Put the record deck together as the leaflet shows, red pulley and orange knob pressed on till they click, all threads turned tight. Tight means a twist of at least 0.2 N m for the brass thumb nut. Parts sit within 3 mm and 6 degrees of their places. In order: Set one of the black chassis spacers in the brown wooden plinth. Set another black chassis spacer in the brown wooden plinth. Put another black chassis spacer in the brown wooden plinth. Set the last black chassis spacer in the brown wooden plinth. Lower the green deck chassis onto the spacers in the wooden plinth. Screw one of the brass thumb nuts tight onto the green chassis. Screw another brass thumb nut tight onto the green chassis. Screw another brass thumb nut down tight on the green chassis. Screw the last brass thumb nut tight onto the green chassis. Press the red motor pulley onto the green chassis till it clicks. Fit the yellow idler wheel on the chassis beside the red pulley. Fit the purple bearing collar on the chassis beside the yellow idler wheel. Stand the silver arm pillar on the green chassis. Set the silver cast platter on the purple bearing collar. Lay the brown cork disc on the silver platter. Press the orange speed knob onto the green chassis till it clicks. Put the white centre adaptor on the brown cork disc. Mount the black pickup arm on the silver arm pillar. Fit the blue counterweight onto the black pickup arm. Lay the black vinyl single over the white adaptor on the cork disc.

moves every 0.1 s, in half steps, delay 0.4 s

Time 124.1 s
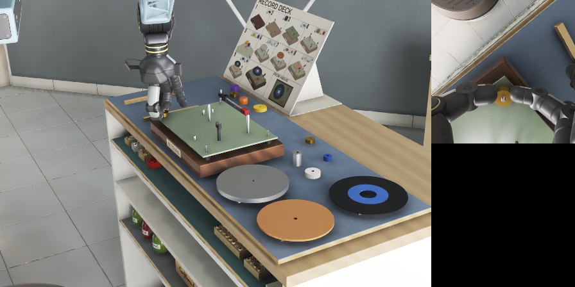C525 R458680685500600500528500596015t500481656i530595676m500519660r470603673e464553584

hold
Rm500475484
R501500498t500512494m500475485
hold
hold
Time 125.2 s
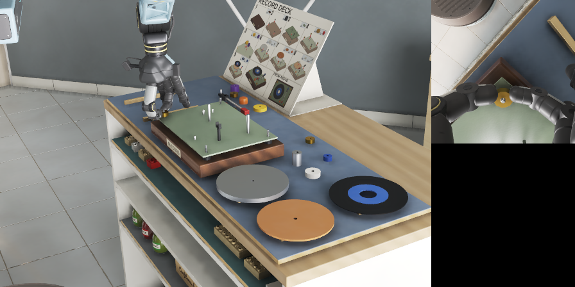C525 R458680686500600500539500592014t500481656i530595676m500518659r470603673e464554584

R500500500
hold
hold
Rt500515493m500476485
hold
R505500496500500500500t500508497m500486493r500503498
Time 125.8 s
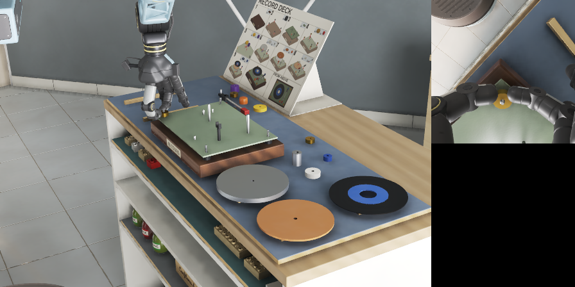C525 R457680686500600500539500592011t500481657i530595676m500515659r470603673e464554585

R511500491t500500499m500498500r500501500
R515500489t500499500m500499500
R516502492t500499499m500499499
R512502494500484500500t500499499m500498498r500500501
R508500496500450500500t500499499m500497498r500498501e503478507
R505500496500424500500t500496500i500504498m500501498r500502499e505466513
R504500498500412500500t500495500i500515492m500503498r500512492e506466519
R501500498499410502500t500495501i500517491m500503499r500517488
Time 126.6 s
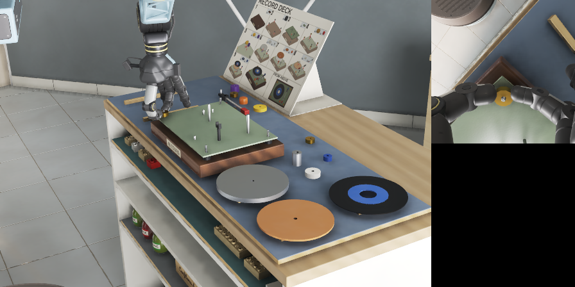C525 R458680685500600500539500592018t500479657i530595676m500520661r470603673e464554584

R500500500499412502500t500498501i500516490r500511492e508460523
R500500500500412500500t500500501i500514490m500501500r500505496e507464522
R500500500502412501500i500512491m500500501r500505495e504470522
R500498500500412500500i500509493r500506494
R500498500500424500500r500507494e504472522
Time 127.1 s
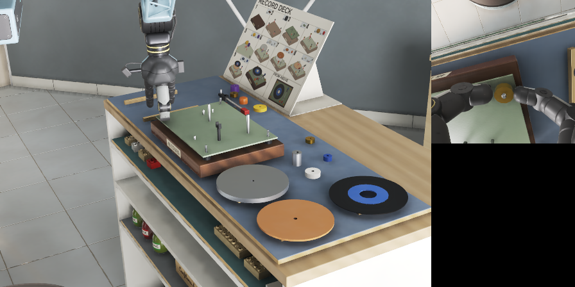C525 R460680685500600500485500599026t500474657i530604672m500523659r470609669e465546588

R500498500500456500500r500505496
hold
hold
hold
R500500503500500500500
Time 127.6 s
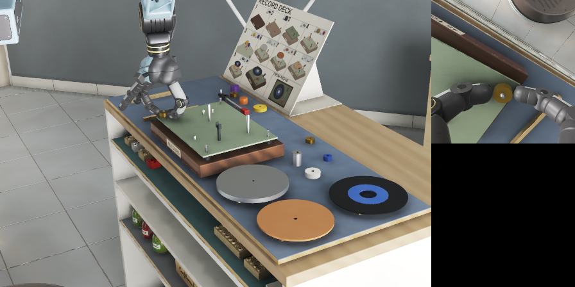C525 R460680685500600500416500554028t500474658i530624658m500524660r470622659e467537595

Rt500502500m500498500
R502500501t500505500m500495500
Rm500495500
Rt500499500m500498500
Rt500508496i500497502m500485492r500497503
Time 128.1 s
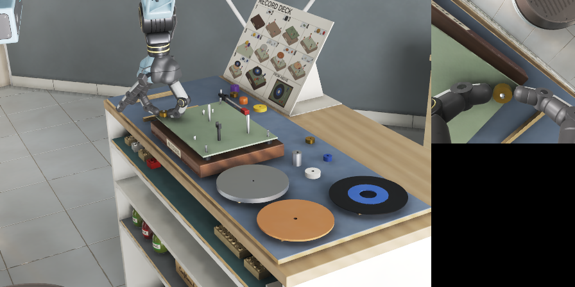C525 R460680685500600500412500548028t500474658i530624657m500524660r470625657e467537595

Rt500518490i500493506m500471481r500493506
Rt500525484i500492506m500463471r500493506
Rt500522486i500492506m500465474r500492506
Rt500522487i500492506m500465476r500492506
R500498500500504500500t500521488i500492505m500466477r500492506
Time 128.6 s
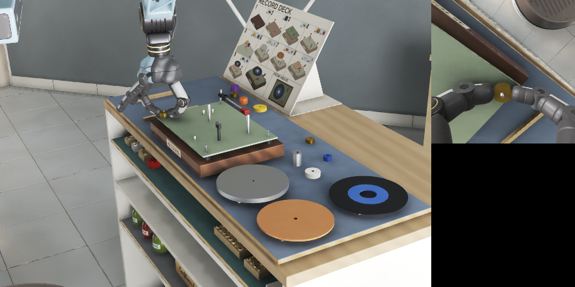C525 R460680685500600500412500548020t500477657i530622659m500520660r470623658e467537595

R500498500500520500500t500520489i500492505m500467479r500492505
R500498500500538500500t500519490i500492505m500469481r500492505e498510489
R500498500500546500500t500518490i500492505m500471482r500493504
R500498500500550500500t500516491i500492505m500473484r500492504e496522485
R500500500500550500500t500515492i500492504m500474485
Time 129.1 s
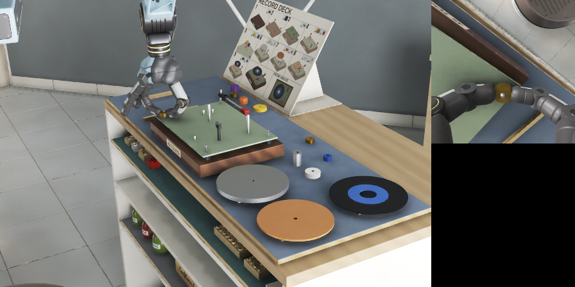C525 R460680685500600500414500551018t500479657i530609668m500519659r470611668e467537595

R500500500500550500500i500495502m500475486r500494503e496524482
R500500500500552500500t500514492i500497501m500476486r500494502
R500500500500550500500i500498501m500476487
R500500500500538500500t500513493m500477487
R500500500500526500500e497516490
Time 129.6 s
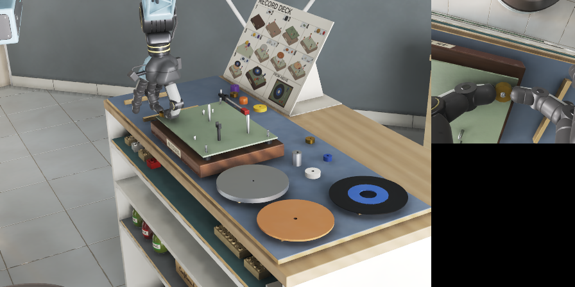C525 R460680685500600500443500582017t500479657i530597675m500519659r470600674e466541592

R500500500500498500500
hold
hold
hold
hold
